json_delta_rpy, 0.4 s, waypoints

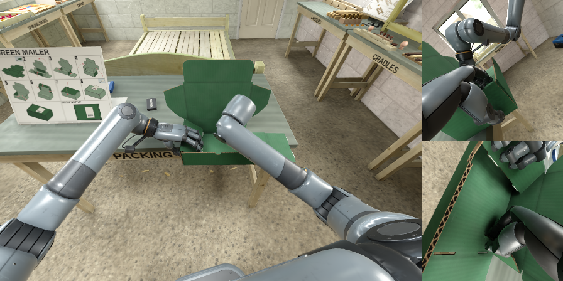R 551 -238 802, 11 -61 -78, 67 63 -40, 0, tips 17 34 124, 24 50 124, 6 48 121, -13 47 118. L 517 -40 819, -10 -39 -92, 22 89 -40, 60, tips 17 -13 124, 27 -89 125, 6 -90 125, -16 -87 121. Base. Head -15 48. Camera 122 -19 1304, 65 -17 -74, -26 -97 0

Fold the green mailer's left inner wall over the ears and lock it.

{"right": {"position": {"x": -2.3, "y": -3.0, "z": -16.8}, "rotation": {"roll": -1.1, "pitch": 2.7, "yaw": -0.7}, "thumb": {"thumb_x": 4.2, "thumb_y": 33.1, "thumb_z": -14.1}, "index": {"index_x": -0.9, "index_y": -14.7, "index_z": -6.7}, "middle": {"middle_x": 0.0, "middle_y": -1.1, "middle_z": -0.5}, "ring": {"ring_x": -0.3, "ring_y": 1.5, "ring_z": 0.5}}, "left": {"position": {"x": 3.1, "y": 2.4, "z": -6.1}, "rotation": {"roll": 6.2, "pitch": -1.4, "yaw": -0.1}, "grip": 0.52, "thumb": {"thumb_x": 0.1, "thumb_y": -5.1, "thumb_z": -0.5}, "index": {"index_x": -0.1, "index_y": 7.1, "index_z": -0.1}, "middle": {"middle_x": 0.0, "middle_y": 5.2, "middle_z": 0.0}, "ring": {"ring_x": 0.1, "ring_y": 1.5, "ring_z": 0.0}}}
